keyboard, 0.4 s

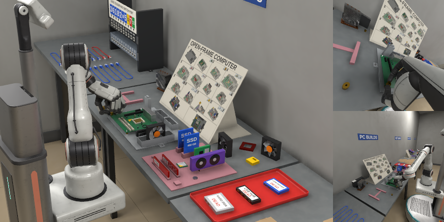R -259 1067 2239, 8 100 0, 99 -8 -7, 4, tips 25 48 153, 26 82 156, 9 64 89, -14 61 79, -31 60 72. Base. Camera 1888, 0 42 91, 100 0 0

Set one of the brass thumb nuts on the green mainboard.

> z3 thumb -1 -1 0 index -1 2 0 middle 0 -1 5 ring 0 -2 4 little 0 -2 2
